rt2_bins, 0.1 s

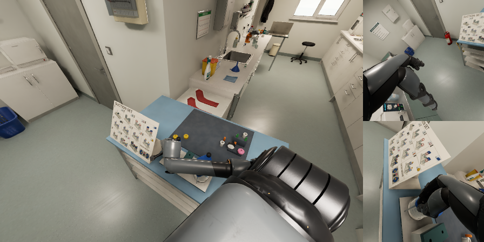R 484 -228 166, 1 0 -100, 94 -35 1, 18, tips 16 30 123, 25 63 125, 6 64 124, -13 42 57. L 371 482 601, 0 0 -100, -100 0 0, 96, tips 17 13 122, 29 -106 123, 6 -107 125, -18 -107 121. Base. Head -38 45. Camera 114 -49 825, 56 -44 -71, -62 -79 0

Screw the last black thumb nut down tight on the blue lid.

0 129 128 128 128 128 102 247 128 128 128 128 128 128 128 128 128 128 128 128 128 128 128 128 128 128 0 128 128 128 128 128 128 128 128 128 128 128 128 128 128 128 128 128
